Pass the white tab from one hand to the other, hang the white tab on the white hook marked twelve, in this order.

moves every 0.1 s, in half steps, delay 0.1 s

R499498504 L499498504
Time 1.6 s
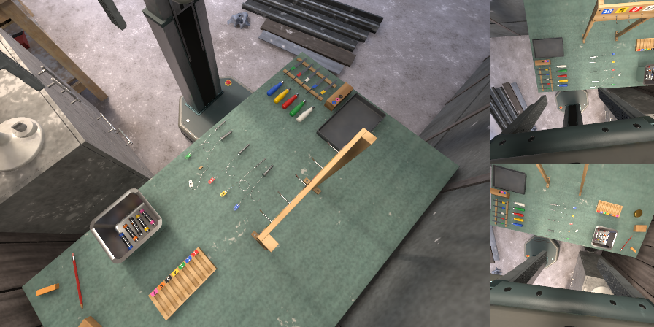C573 R442561309500600500435500424128e364514333 L529564360500600500435500424128e562512437

R500504502 L498504502498502500500
R500516502500502500491 L496514501494502497492
R502540500500506500500 L492534497486506496500
R502566498500510500491 L487556490479510493492
R503594494500514500500 L482578485471516490500
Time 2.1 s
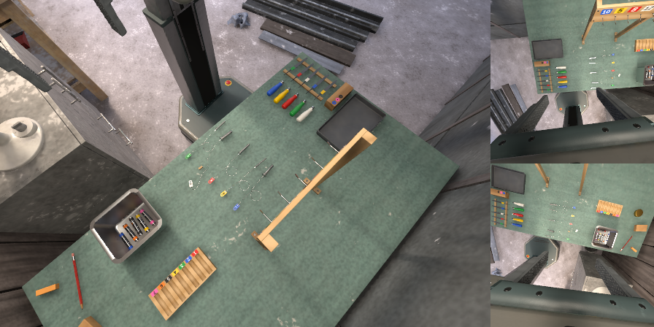C573 R442565308500600501433500425110e363517332 L528567359502600496433498426112e565513438

R505616491498518500490 L477596480464518486492
R506630489500520500500 L473606478460520486500e534530513
R505636491500520500491 L469608477458522485491e531530509
R505636491500520500500 L467604479458522485500e524530502
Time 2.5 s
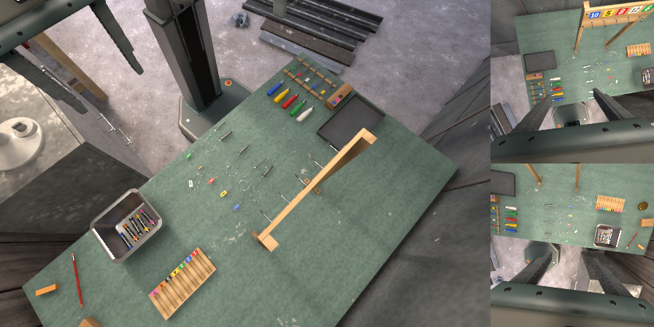C573 R443584306499600501426500433091e361526326 L525583355508597476426490434095e570517440

R505638491498520500491 L465600478458522485492e521534493
R505638491498520498500 L461596480458522485500e515538482
R505638491498520498491 L457592479458524485492e511546469
R506636489498520498500 L452590481458524485500e508558459
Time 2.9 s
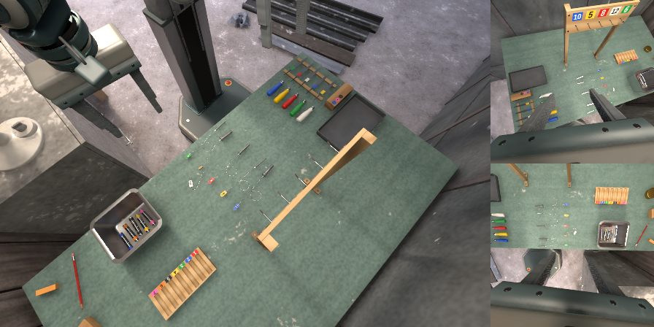C573 R444606304500600500419500441073e361536321 L519599351512587453417483447079e572523438

R506636489500520500491 L450586480458524485492e506572448
R506636489500520500500 L448584482458522485500e505588440
R505638491500520500490 L446578484458522485492e500602433
R505638491498520498500 L442574485457522487500e494618430
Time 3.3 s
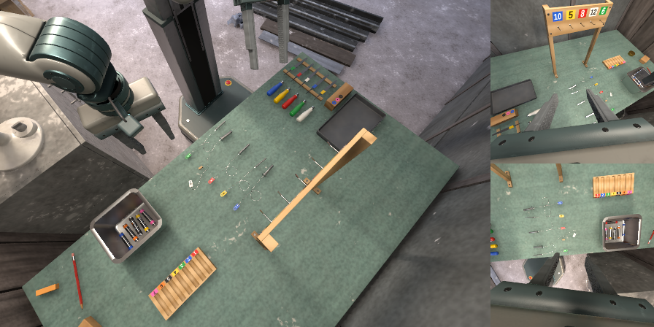C573 R445629302499600501413500451054e365543316 L512614347512573433410480462063e573536429

R503636490498520498491 L437570486456522485491e490624430
R506636489498520498500 L435568488456522485500e482632431
R506636489498520498491 L432566492456522485492e477638436
R506636489498520500500 L430564493456522485500e473636441
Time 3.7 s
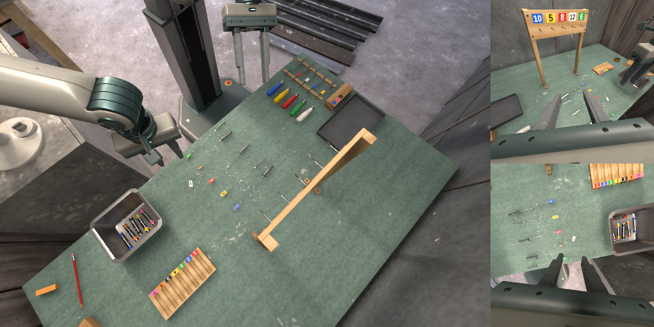C573 R446652300500600501408500461036e372548310 L502626345508554416404481479046e571556418

R506636487498518500494 L427564499456522485492e464636446
R506634489498518498500e575538461 L425562503456522485500
R505628491498516498500e576542463 L422560506456522485494e466654473
R505608495498512498500e568540468 L424554509458522485500e478668497
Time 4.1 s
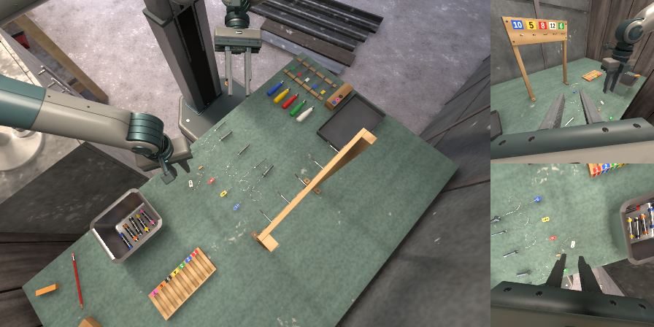C573 R447675297499600500404499472030e384554304 L491637344500532405401485495032e564578410

R504584499 L430552510462520486500e489676521
R504552501 L444542510469516489500e494646529
R502526500 L460530510477512492500e496604528
L474516508e497562520
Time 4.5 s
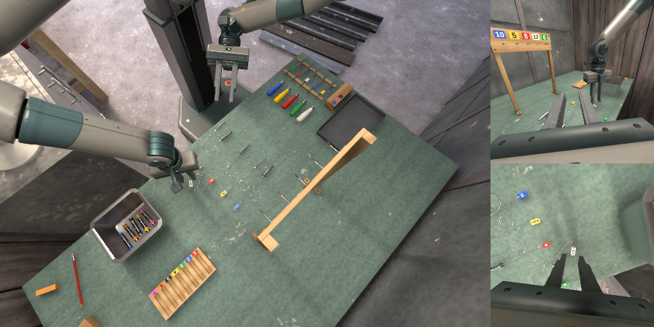C573 R447689297499600500403500475030e390558301 L480646345492513401401493507032e562604413

L487508506492504497497
hold
hold
hold
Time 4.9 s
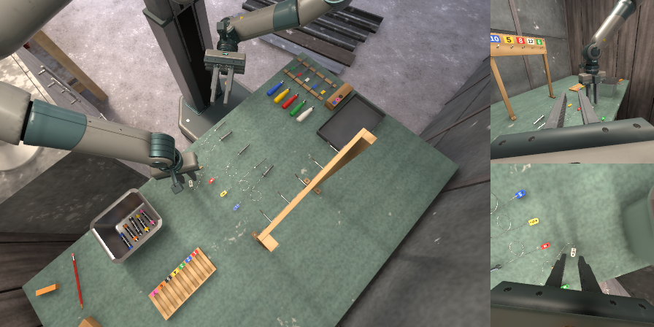C573 R448689297500600500403500475030e391559300 L477647345490509401401495510029e562607414

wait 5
R499496504 L499496504
R499494506
L501496504
hold
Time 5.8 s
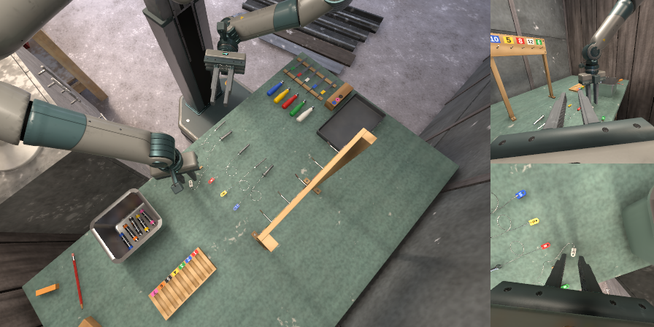C573 R448689297500600500403500475030e390558301 L478647345489509401401495510029e562607414

hold
R500498502
hold
R500500502500502500497
R498506502500502500496e515498496
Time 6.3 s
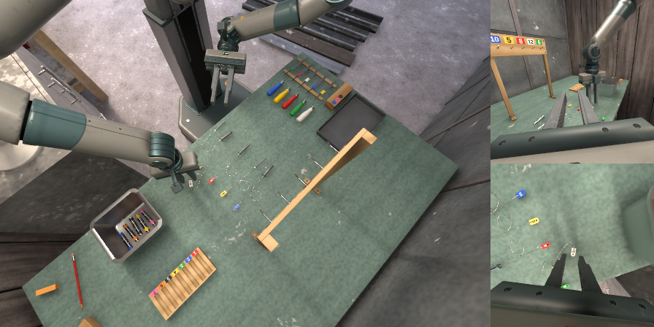C573 R448689297500600500403500476028e390559301 L478647345489509401401495510029e562607415

R498514502e525498494
R498520502500500500497
R498524502
R498522502500500500497e523508493
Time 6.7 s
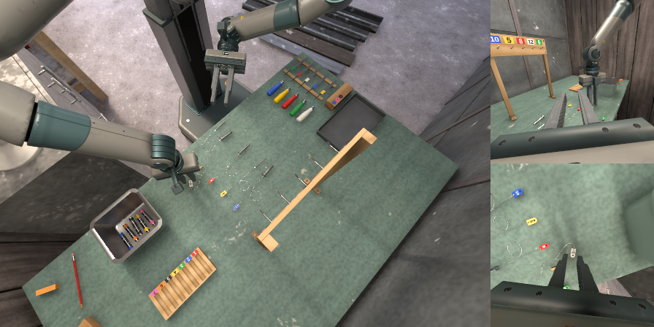C573 R447692297500600500403500476023e394559300 L478647345490509401401495510029e562607415

R500518502e527502494
R499514504e535496493
R502510502e531492495
Re525494496
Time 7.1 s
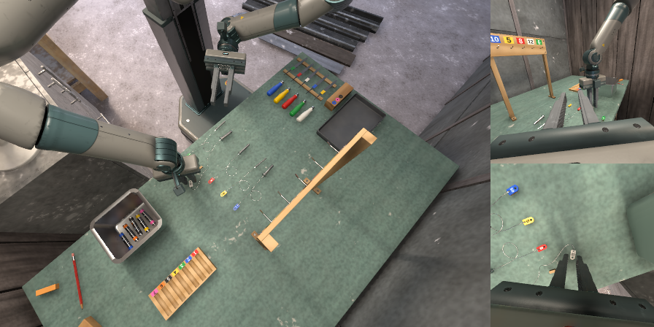C573 R447695297500600500403500476020e398558299 L478647345490509401401495510029e562607415

R500504502500500500497
hold
R498504502500500500497
hold
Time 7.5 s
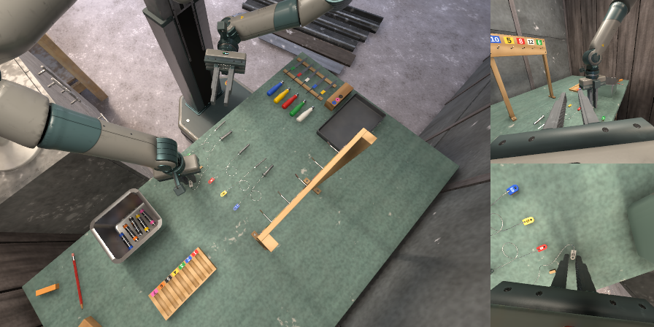C573 R447695297500600500403500476014e399558299 L478647345489509401401495510029e562607415

R498504502500500500497
hold
R498504502500500500497
hold
hold
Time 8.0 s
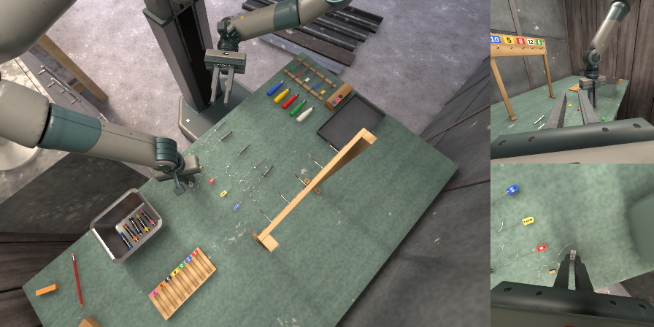C573 R447695297500600500403500476012e399558299 L478647345490509401401495510029e562607415

R498504502500500500508
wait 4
R498494502
R500482502
R501466506502502500500
R506450513508504501500
R516440525516506502500
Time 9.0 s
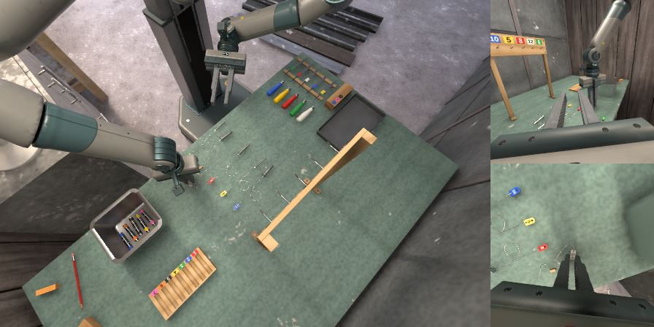C573 R447691297500600501403500477012e397555300 L478647345489509401401495510029e562607414

R527438534526510504500 L499498504
R538436544536512505500
R543436551542514504500
R546434556544514505500
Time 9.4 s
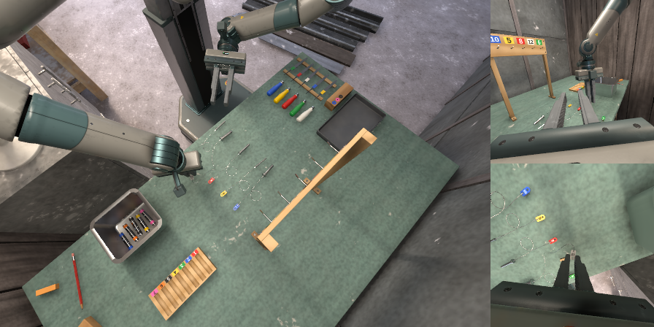C573 R452681303498598518401501483012e397552300 L478647345490509401401495510029e562607415

R546434558546514505500
R546432558546514505500
R546432558546516505500e535504493
R546434558546516505500e539500494
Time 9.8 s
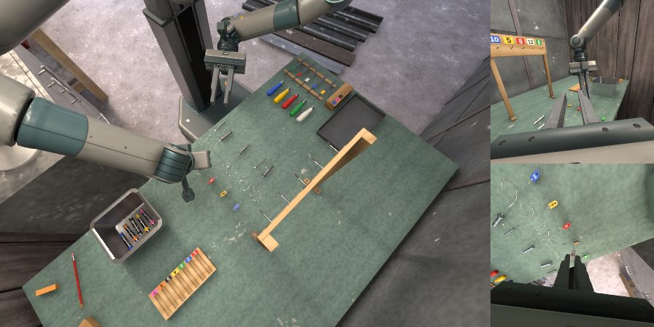C573 R460671311498591542400501492012e400553299 L478647345490509401401495510029e562607414

R546434556544516505500e545494495 L500498502
R546434556544514505500e549496495 L499502496e501508504
R544434555544514505500e553494496 L498506486e502518510
R544434555546516505500e553498496 L498514475e502532516
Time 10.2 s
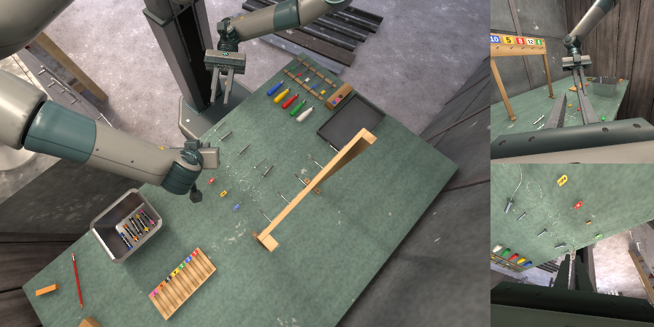C573 R467661320500578563400499500012e407551299 L477648344490509401401495510029e562609415

R544434553544516505500e545506495 L497518465
R541440549542514504500e533514495 L494522461
R536446544536512503500e533514495 L494522459
R525460534528510502500e533508497 L493520465
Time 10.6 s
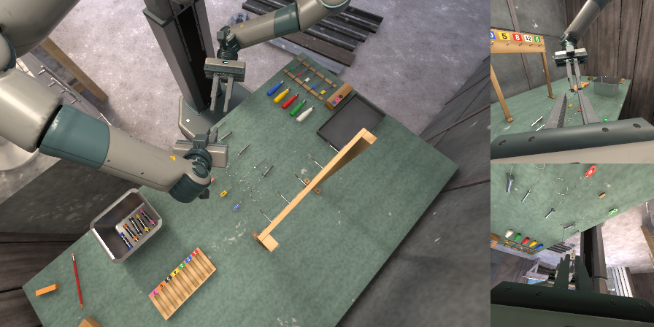C573 R474651328503561579400496508012e413552298 L477651338490509401401495510029e561612416

R518470525518508501500e529502498 L496514471
R510484516510504500500e520500499 L498508484
R505490509
hold
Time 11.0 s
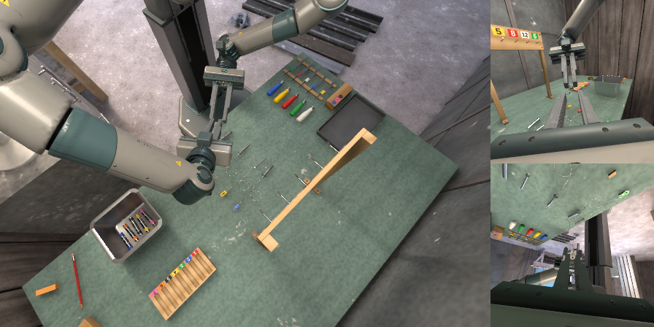C573 R476647330506554584401495510012e416551298 L476653334490509401401495510029e559613415

hold
hold
L499498494500502500497
L498498486
L497500479500504498497e502500500
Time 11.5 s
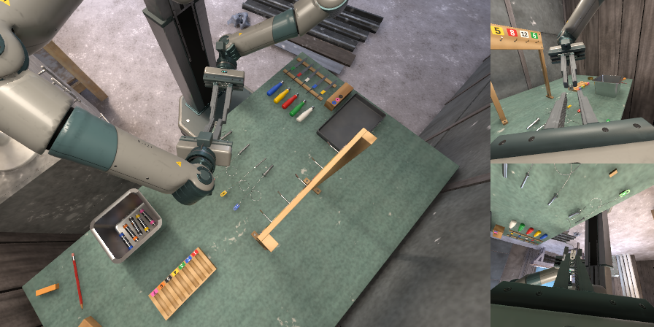C573 R476647330506554584401495510012e416551298 L476653332489509401401495511026e559612414

L498500475500504498496e501506504
L497500477
L499500480
L498500484
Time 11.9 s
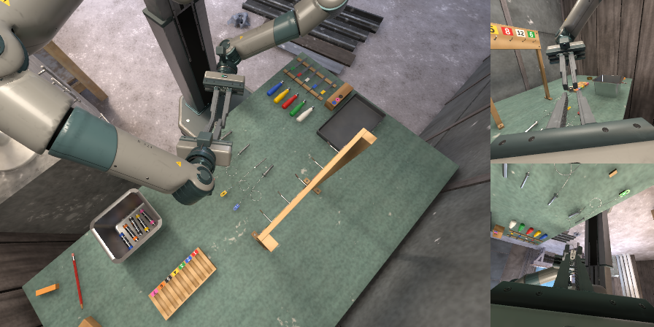C573 R476647330506554584401495510012e416551298 L476654328487509401401496512022e559613415

L498500486
hold
L499498496
hold
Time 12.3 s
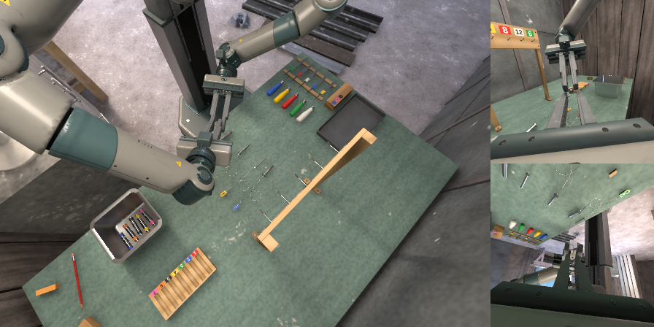C573 R476647330506554584401495510012e416551298 L476654326487509401401496512022e558613414

L500498502500500500495
hold
hold
L499498504498500500495
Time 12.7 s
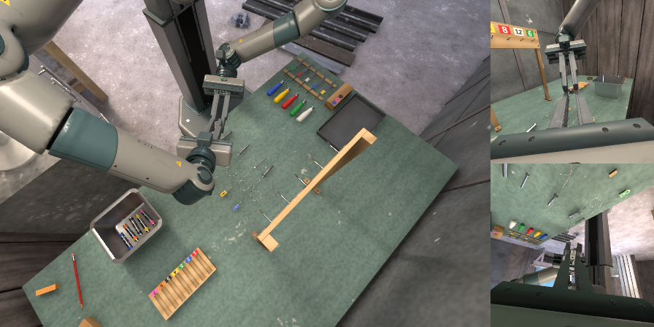C573 R476647330506554584401495510012e416551298 L476654326487509401401496512017e558613414

hold
L499498504500500500497
hold
L500498502500500500497
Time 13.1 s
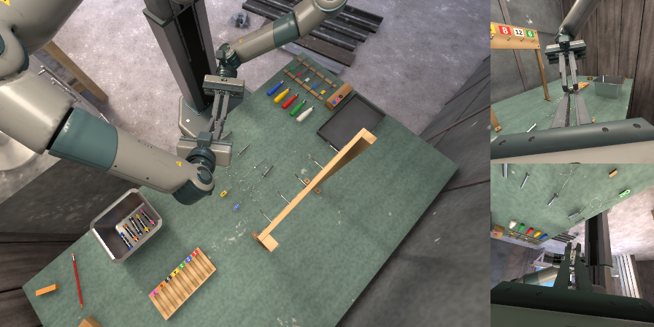C573 R476647330506554584401495510012e416551298 L476654326487509401401496512011e558613414

L500498502500500500497
L500498502500500500497
L500498502500500500497
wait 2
R499498504500500500516 L500498502500500500495
hold
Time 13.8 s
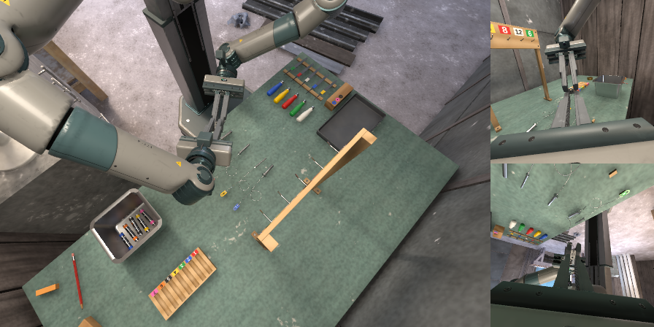C573 R476647330506554584401495510028e416551298 L476654326487509401401496512011e558613414

hold
L499496504
R500496498
R499490492
R497482479 L502488510500498502500
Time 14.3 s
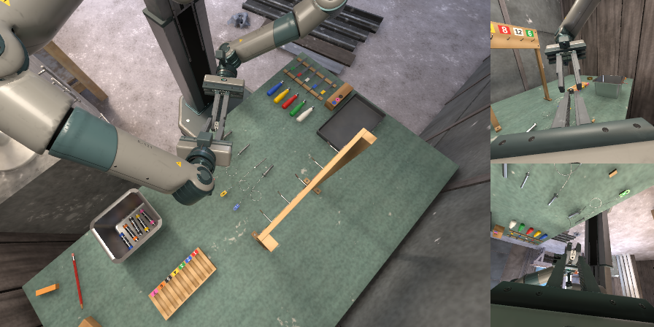C573 R476647330506554584401495510028e416551298 L476654326487509401401496512011e558613414

R495474467500500502500 L506472525503496507500e512490504
R487470455 L511446544506492513500e523482510
R475468450 L517420563509488520500e530474513
R457472447 L521400574512484526500e532472515
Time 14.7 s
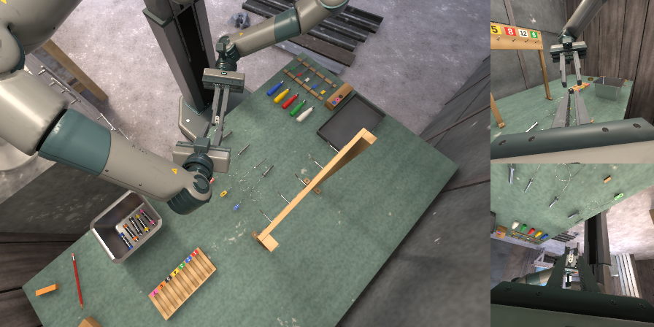C573 R475643323506554584401494510028e415550298 L477647331490512401401489508011e562611416

R439478448 L521390576514482530500e528470512
R427484450 L522388566513480532500e521472507
R422486452 L520392552513480532500e512472500
R431490461 L519402537513480532500e501478494
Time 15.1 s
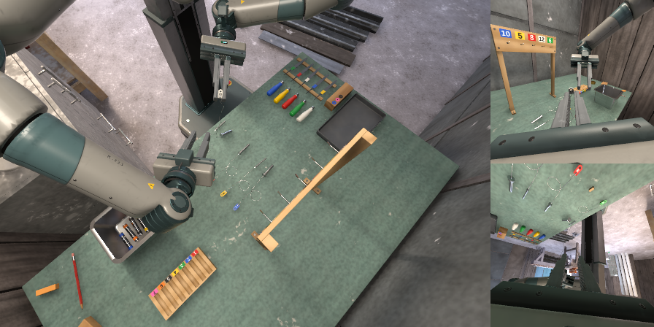C573 R464640314506554584401494511028e407550299 L481630342498519402404472497011e565606417

R448492472 L516410527513478532500e494482487
R468494483 L517422519515480533500
L523434512515480533500
R494496499 L527448498515480533500
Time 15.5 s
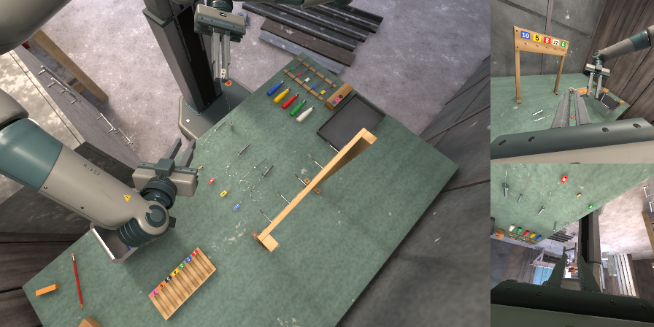C573 R457639310506554584401494511028e403551299 L484617345504528404412456483011e565603415

L529458484513480532500
L526468461514480530500e493498493
L523476441514480530500e486496488
L519482418514480528500e482500483
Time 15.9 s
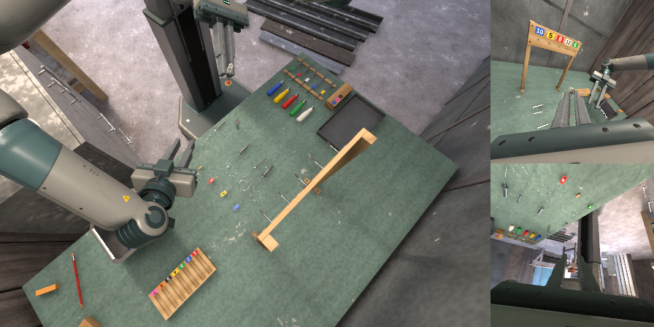C573 R457639310506554584401494510028e403551299 L488611340509537408423443469011e564603414

R499498504 L519486400514482528500e475502480
L521490388514482528500e473500478
L529490379512482530500e473498478
L537490374512482530500e469494475
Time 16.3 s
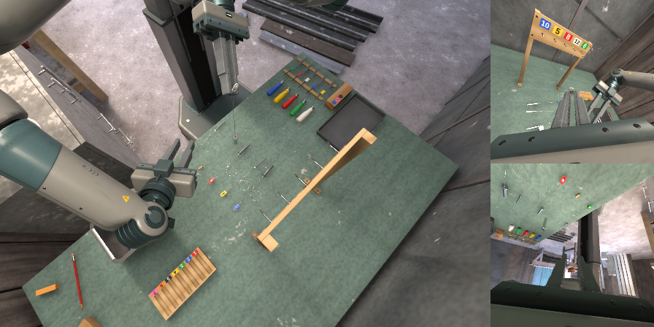C573 R457639310505554584401494510028e403551299 L492610322512547413437435456011e559603410

L544492373512484528500e469492475
L548492374510484526500e466488473
L547492376510486526500e460484470
L543492379509486524500e453478465
